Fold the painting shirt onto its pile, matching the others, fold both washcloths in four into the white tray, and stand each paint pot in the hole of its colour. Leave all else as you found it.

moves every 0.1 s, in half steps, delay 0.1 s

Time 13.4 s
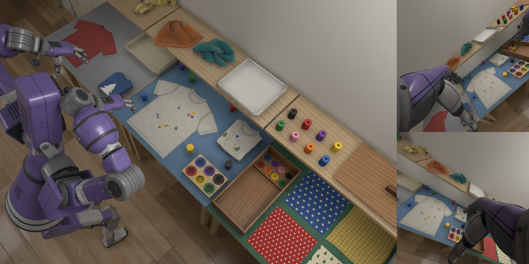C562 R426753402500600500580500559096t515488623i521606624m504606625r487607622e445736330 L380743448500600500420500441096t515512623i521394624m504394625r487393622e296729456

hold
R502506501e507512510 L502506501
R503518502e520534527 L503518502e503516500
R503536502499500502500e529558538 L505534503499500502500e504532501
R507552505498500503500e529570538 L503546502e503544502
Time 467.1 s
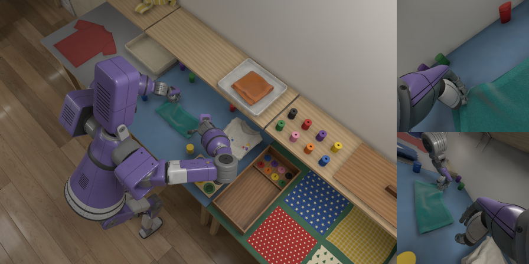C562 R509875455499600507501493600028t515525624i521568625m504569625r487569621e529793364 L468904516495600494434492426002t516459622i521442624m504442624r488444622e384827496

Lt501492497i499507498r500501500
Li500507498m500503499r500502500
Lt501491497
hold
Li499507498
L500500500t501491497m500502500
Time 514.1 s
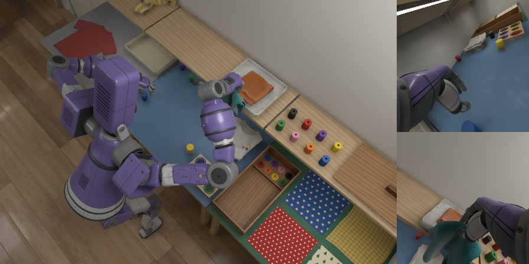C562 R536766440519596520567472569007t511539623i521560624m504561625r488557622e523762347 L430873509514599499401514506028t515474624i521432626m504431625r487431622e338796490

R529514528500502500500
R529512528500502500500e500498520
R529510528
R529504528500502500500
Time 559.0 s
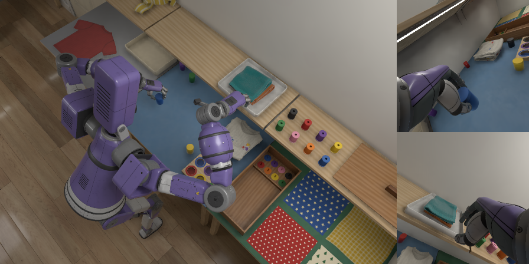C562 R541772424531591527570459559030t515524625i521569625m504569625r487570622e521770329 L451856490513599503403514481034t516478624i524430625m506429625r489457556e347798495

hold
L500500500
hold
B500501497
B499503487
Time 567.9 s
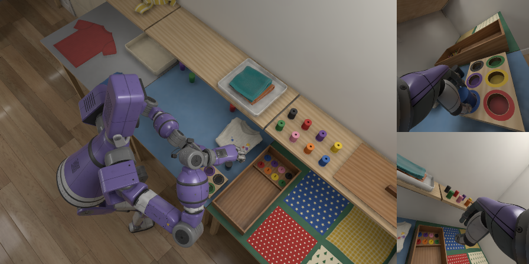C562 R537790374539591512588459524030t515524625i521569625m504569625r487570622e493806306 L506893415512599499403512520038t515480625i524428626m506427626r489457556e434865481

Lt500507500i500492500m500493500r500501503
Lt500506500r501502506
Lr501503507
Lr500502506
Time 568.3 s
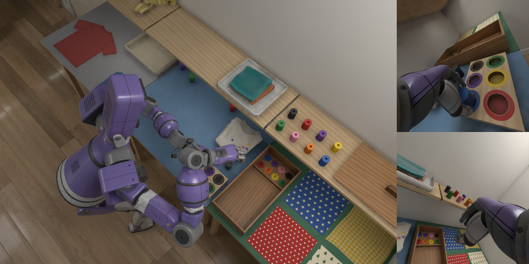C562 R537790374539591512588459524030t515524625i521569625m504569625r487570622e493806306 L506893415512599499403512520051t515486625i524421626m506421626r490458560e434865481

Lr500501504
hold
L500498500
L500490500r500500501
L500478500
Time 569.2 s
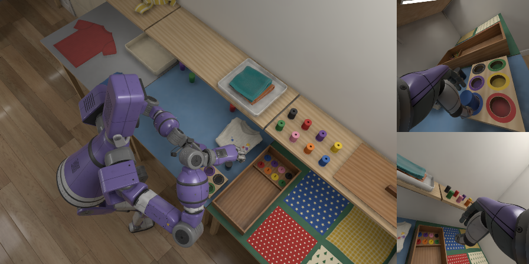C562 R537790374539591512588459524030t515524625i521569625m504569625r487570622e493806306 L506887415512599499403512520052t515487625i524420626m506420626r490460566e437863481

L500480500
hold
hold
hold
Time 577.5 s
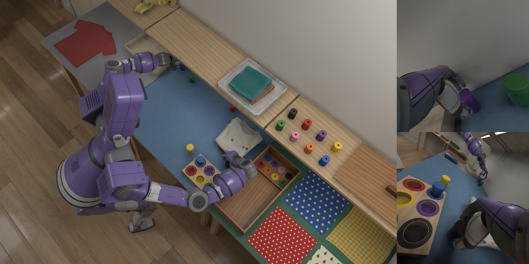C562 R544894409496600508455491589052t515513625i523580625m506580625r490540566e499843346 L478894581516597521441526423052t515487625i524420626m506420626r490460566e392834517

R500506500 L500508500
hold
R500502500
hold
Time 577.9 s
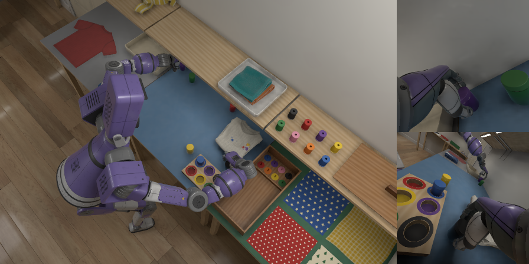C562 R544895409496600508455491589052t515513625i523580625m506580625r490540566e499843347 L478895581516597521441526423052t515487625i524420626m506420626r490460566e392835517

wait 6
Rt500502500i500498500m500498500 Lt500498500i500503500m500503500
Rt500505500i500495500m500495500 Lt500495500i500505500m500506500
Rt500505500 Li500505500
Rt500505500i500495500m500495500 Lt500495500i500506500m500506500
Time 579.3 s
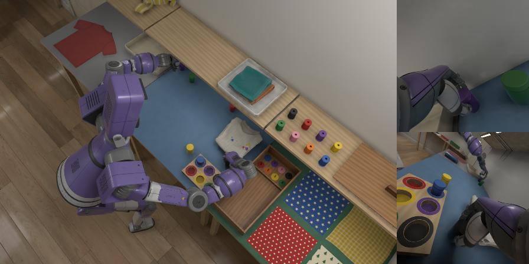C562 R544895409496600508455491589037t515520625i523572625m506572625r490540566e499843347 L478895581516597521441526423037t515481625i524429626m506430626r490460566e392835517

Rt500501500i500501500m500499500 Lt500491498i499503499m500503498r500500498
Rt500505499i500499500m500498499 Lt501485497i499504498m500504497r500500497
Rt500510498i500497499m500496498r500500497 Lt501487498m500505498
Rt500513497i500494499m500494498 Li499506499m500506498r500500497
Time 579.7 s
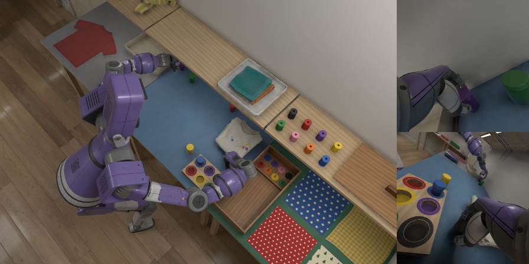C562 R544895409496600508455491589036t515521625i524572625m506571626r490540566e499843347 L478895581516597521441526423036t515480624i524429625m506430625r490460564e392835517

Rt500511498r500500497 Lt501488498r500500497
Rt501512497i499494499m500493498r500500497
Lr500500497
Rt501512498r500500497
Lr500499497
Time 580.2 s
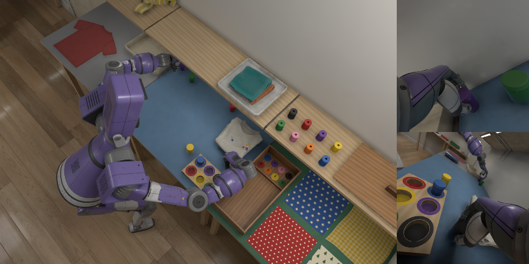C562 R544895409496600508455491589034t515522624i524571625m506571625r490540561e499843347 L478895581516597521441526423035t515480624i524429625m506430625r490460560e392835517

Rr500501497
hold
Lr500499499
Rr500501498
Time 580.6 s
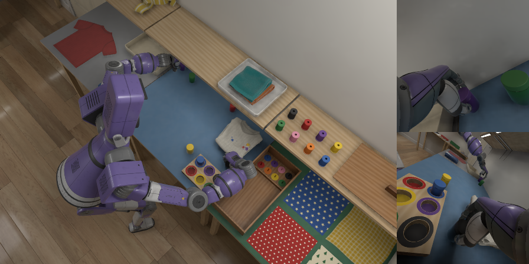C562 R544895409496600508455491589034t515522625i524571625m506571625r490541558e499843347 L478895581516597521441526423035t515480624i524429625m506430625r490459557e392835517

hold
R500498500 Lr500499499
R500482500e504490491 L498484499
R500462500e504484483 L496464495
R497450493500506500500e503486468 L490442483500506500500
R490450486500510500500 L483432466500510500500
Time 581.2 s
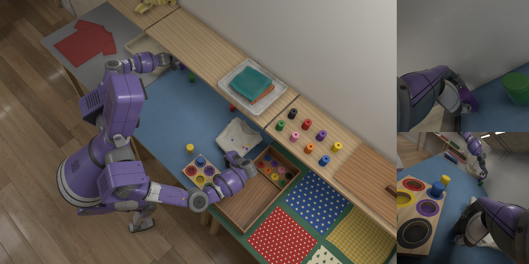C562 R544892409496600508455491589034t515522625i524571625m506571625r490542556e500842346 L478892580516597521441526423035t515480624i524429625m506430625r490457556e391833517

R483460476500514500500 L478436445500514500500
R478474469500516500500 L481450427500516500500
R478488469500516500500 L488468420497518500500
R481496474500514500500 L494480419497518500500
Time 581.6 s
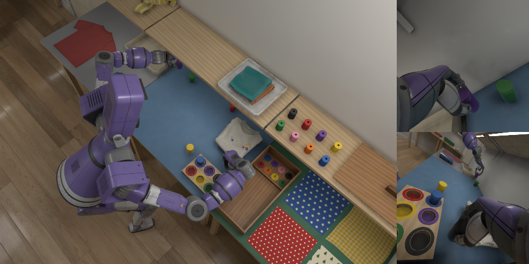C562 R541883405497600508463492593034t515522625i524571625m506571625r490542556e498841335 L474880570517596520435527429035t515480624i524429625m506430625r490457556e381819519

R483500478500510500500 L501488420499518502500
R485502480502510501500 L507490414500518500500
R486502478502512501500 L514490412498516499500
R485502480500512500500 L517492411498516499500
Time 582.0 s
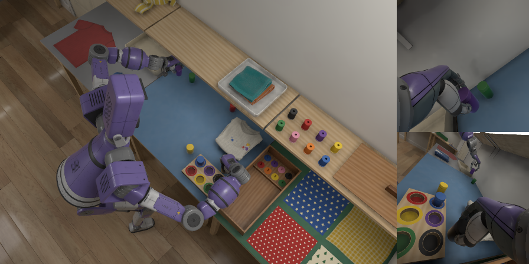C562 R538883400498600508472492596034t515522625i524571625m506570625r490542556e494843326 L474876553519597518426526438035t515480624i524429625m506430625r490457556e377808519

R487500481500512500500 L521492409500518500500
R486502482499512502500 L522494407499518502500
R487502484500512500500 L525494407499518502500
R488502486500510500500 L525496410500518500500
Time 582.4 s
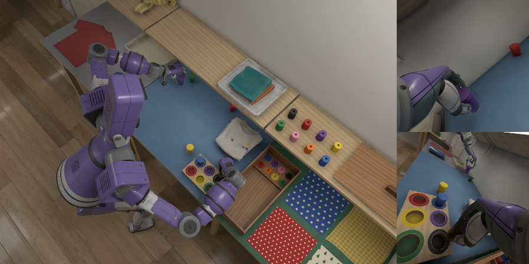C562 R535883396499600508481492598034t515522625i524571625m506570625r490542556e491843319 L478875534521597515419526447035t515480624i524429625m506430625r490457556e377807519

R492500487500510500500 L525498407498518499500
R492502487500508500500 L523500409498516499500
R493504490500506500500 L523500413500516500500
R493504490 L523500416500516500500e524552497
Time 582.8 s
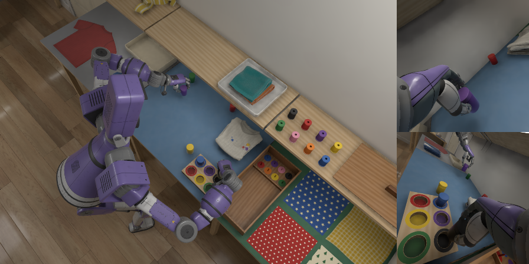C562 R533884394499600508487492599034t515522625i524571625m506570625r490542556e488843314 L482874515523597512414526457035t515480624i524429625m506430625r490457556e379816519

R494504491 L523500416500516500500
R496504492 L524500414500514500500
R495506494 L524502414499514502500
R495506494 L526498415498516499500
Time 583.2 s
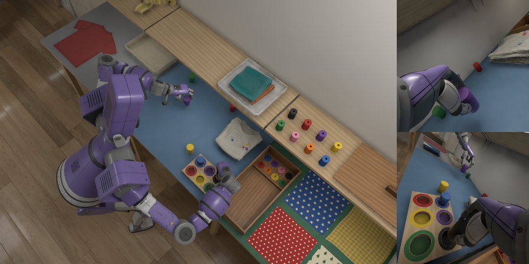C562 R531885392499600508489492599034t515522625i524571625m506570625r490542556e486843312 L488874496524597509409526467035t515480624i524429625m506430625r490457556e387831517

R495506494 L527500414498516499500
R496506495 L529500415500516500500
R498506496 L526500425500512500500
R500506497 L520500441500510500500
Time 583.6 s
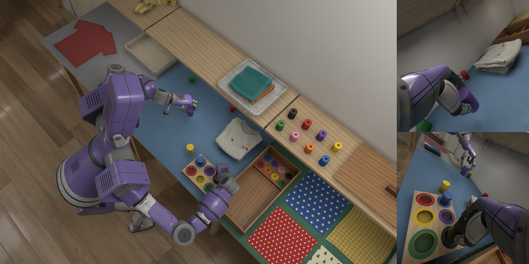C562 R530886391499600508489492599034t515522625i524571625m506570625r490542556e485843311 L493874480525597507406526476035t515480624i524429625m506430625r490457556e395841514

L510500468500506500500
L504498488
hold
L500500500
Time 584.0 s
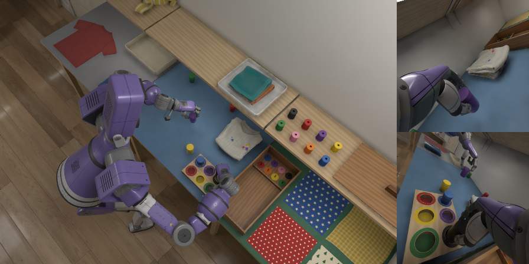C562 R530887390499600508489492599034t515522625i524571625m506570625r490542556e485843311 L495874472525597506405526481035t515480624i524429625m506430625r490457556e401847511

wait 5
R500504500
R499508502
R499512502
R500512500 Lt500488498i500506499m500505499
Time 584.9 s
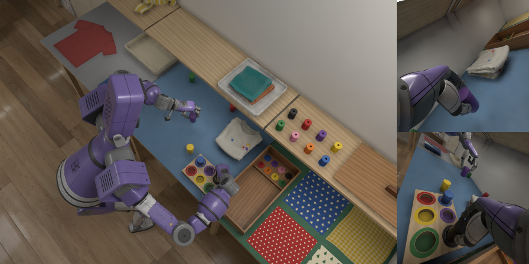C562 R530888390499600508489492599034t515522625i524571625m506570625r490542556e485844311 L495874472525597505405526481035t515480624i524429625m506430625r490457556e401847511

R500514500
R500514500
R500514500
R500514500
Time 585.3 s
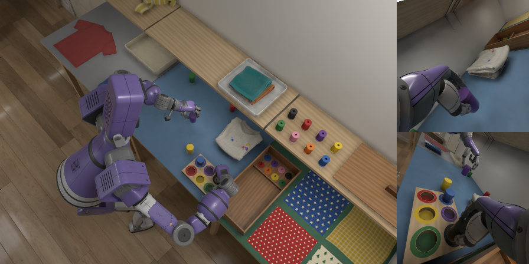C562 R530891391499600508489492599034t515522625i524571625m506570625r490542556e485845311 L495874472525597505405526481035t515480624i524430625m506430625r490457556e401847511

R500512500
R500510500
hold
hold
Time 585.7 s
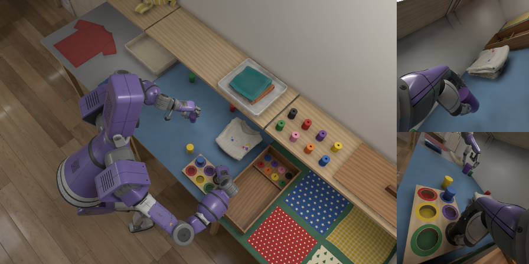C562 R530893390499600508489492599034t515522625i524571625m506570625r490542556e484846312 L495874472525597505405526481035t515480624i524430625m506430625r490457556e401847511

Rt502512497r500501500 Lt502488498
hold
hold
hold
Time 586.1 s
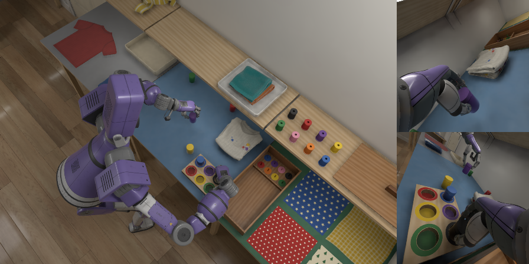C562 R530893390499600508489492599034t516522624i524571625m506570625r490543556e484846312 L495874472525597505405526481035t515480624i524430625m506430625r490457556e401847511

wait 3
Rt500510498i500496499m500495498
Rt500504500i500498500m500498500
Rt500499500i500501500m500501500
Rt500499500
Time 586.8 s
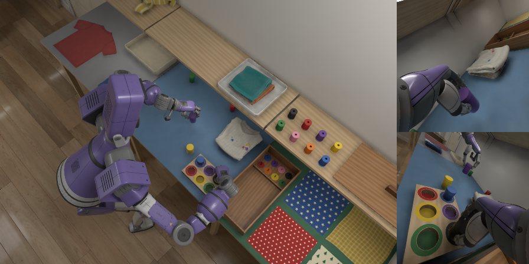C562 R530893390499600508489492599034t516521624i524571625m506570625r490543556e484846312 L495874472525597505405526481035t515480624i524430625m506430625r490457556e401847511

Rt500498500i500502500m500502500
Rt500498500i500503500m500502500
Rt500495500i500505500m500506500r500500501
Rt500494500i500507500m500508500r500498505
Rt499495500r500499505
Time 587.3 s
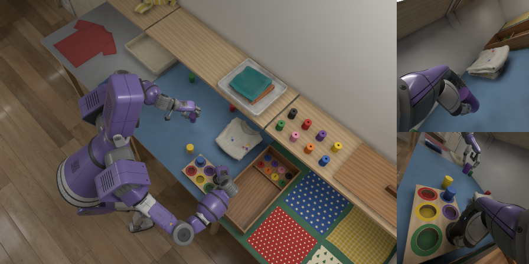C562 R530893390499600508489492599044t516517625i524576625m506575625r490543556e484846312 L495874472525597505405526481035t515480624i524430625m506430625r490457556e401847511

Rr500499505
Rr500499505
Rr500499505
hold
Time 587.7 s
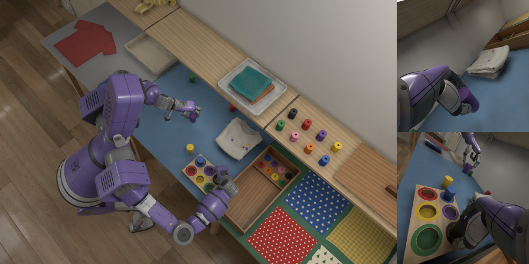C562 R530893390499600508489492599052t515513625i524580625m506581625r490541563e484846312 L495874472525597505405526481035t515480624i524430625m506430625r490457556e401847511

R500494500
R500484500
R500472500
R498466499
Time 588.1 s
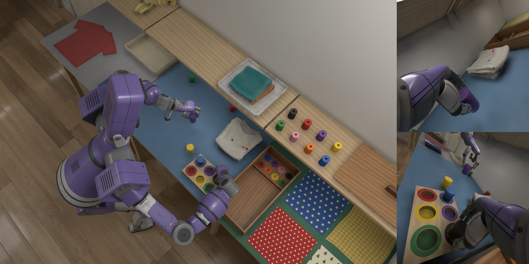C562 R530891390499600508489492599052t515513625i524580625m506581625r490541566e484845312 L495874472525597505405526481035t515480624i524430625m506430625r490457556e401847511

R500458500
R500456500
R500468500 Lt502487498m499505499
hold
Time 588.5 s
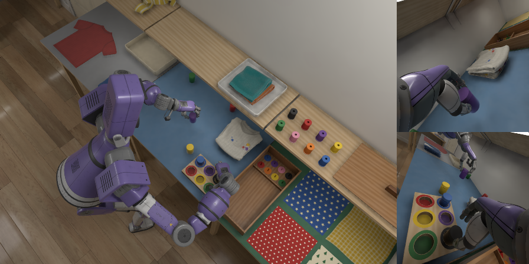C562 R530883390499600508489492599052t515513625i524580625m506581625r490541566e485843311 L495874472525597505405526481035t515480624i524430625m506430625r490457556e401847511

hold
hold
R506492492500502500500e500490493 L509498484500502500500
R512482484502506501500e499484487 L518500464500504500500
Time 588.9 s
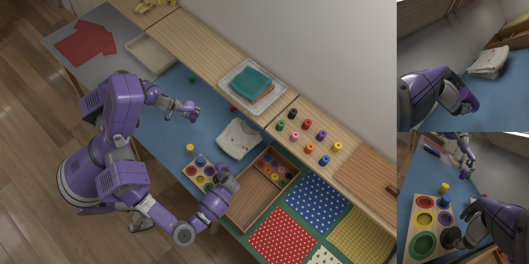C562 R530882390499600508489492599052t515513625i524580625m506581625r490541566e486842310 L496874471525597505405526481035t516480624i524429626m505430626r490457556e402848511

R519472474502508501500 L529500442499506502500
R522468466501510498500 L534500428499508502500e569536466
R523466460501512498500 L537500421500508500500e573534459
R525466459502512501500 L535500420500508500500
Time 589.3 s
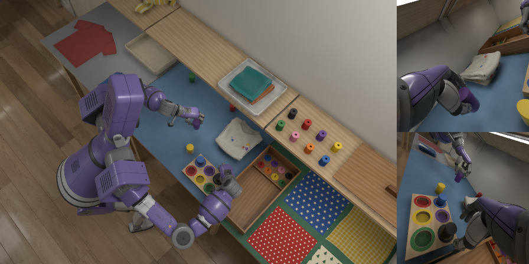C562 R534877385500600509495491599052t515513625i524580625m506581625r490541566e485839307 L501875460525597504404525485035t516480625i524429626m505430626r490457556e410853506

R525470459502512501500 L532500420502510501500
R523474457500512500500 L531502419500510503500
R522474455500512500500 L532500417500508500500
R524476453502512501500 L530500416498508499500
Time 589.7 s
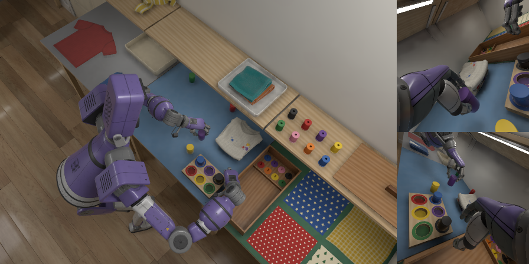C562 R539870376501600510503490599052t515513625i524580625m506581625r490541566e484835303 L508875443524597503403524491035t516480625i524429626m505430626r490457556e425859496

R525480451503512500500 L532502417498508499500e558510446
R526484450503514500500 L532502414499508502500
R526486447503514500500 L532502410499506502500
R524486446503512500500 L531504409497506500500
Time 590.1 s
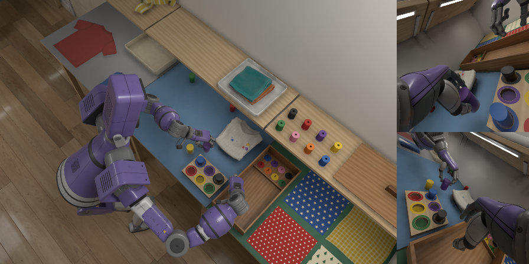C562 R544866366501599512513488599052t515513625i524580625m506581625r490541566e481832299 L514875426524597501403524496035t516480625i524429626m505430626r490457556e437862484

R523486443501512498500 L525506413498506499500t500488498
R523488443501512498500 L517510421498506499500e532502444
R522490445503512500500 L503524434
R520492451502512501500 L493538448498502499500
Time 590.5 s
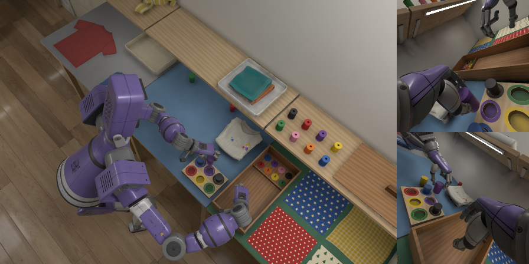C562 R549864354503599513521487597052t515513625i524580625m506581625r490541566e479829296 L519877408524597499403524500035t515480625i524429626m505430626r490457556e445864470

R514494463500510500500 L490548469
R507496480 L496544488
L500530500
hold
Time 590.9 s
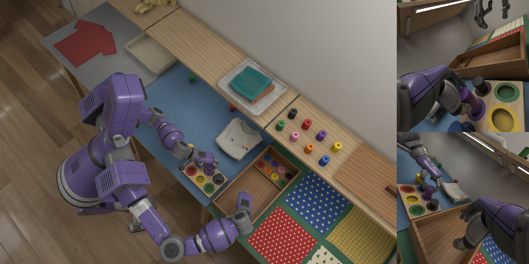C562 R551863348504599513526486595052t515513625i524580625m506581625r490541566e478827294 L518886403524597498403524500035t515480625i524429626m505430626r490457556e443867465

hold
hold
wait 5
L499504502
L500508503
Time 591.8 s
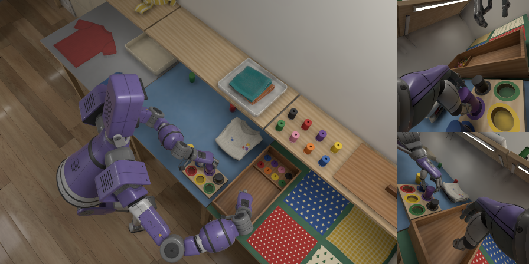C562 R551863348504599513526486596052t515513625i524580625m506581625r490541566e478827294 L518886403524597498403524500035t515480625i524429626m505430626r490457556e443867465

L500512503
L500514500
L498516499
L498516499
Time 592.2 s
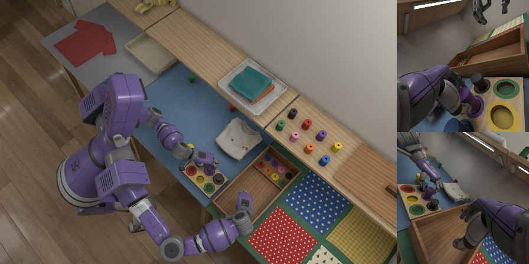C562 R551863348504599513526486596052t515513625i524580625m506581625r490541566e478827294 L518889403524597498403524500035t515480625i524429626m505430626r490457556e442868466

L500514500
L502514501
L500512500e499498504
L500510500
